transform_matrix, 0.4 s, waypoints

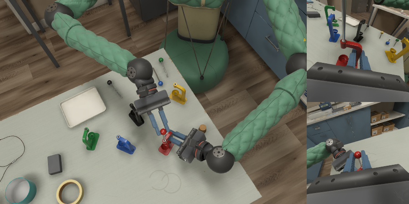R 945 35 190, 75 54 -39, 59 -81 0, 20. L 912 51 63, -33 -88 -34, -93 36 0, 12. Camera 1240 146 1010, -42 -18 -89, -25 97 -8
right matrix: 0.317 0.586 0.746 0.945 0.234 -0.810 0.537 0.035 0.919 0.005 -0.394 0.190; gripper: 0.020
left matrix: -0.123 -0.934 -0.335 0.912 -0.320 0.357 -0.878 0.051 0.939 -0.001 -0.343 0.063; gripper: 0.012

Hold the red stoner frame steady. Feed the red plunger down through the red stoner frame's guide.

right matrix: 0.330 0.588 0.739 0.945 0.238 -0.809 0.538 0.034 0.914 -0.001 -0.407 0.153; gripper: 0.000
left matrix: -0.130 -0.933 -0.336 0.912 -0.322 0.360 -0.875 0.051 0.938 -0.006 -0.348 0.063; gripper: 0.000
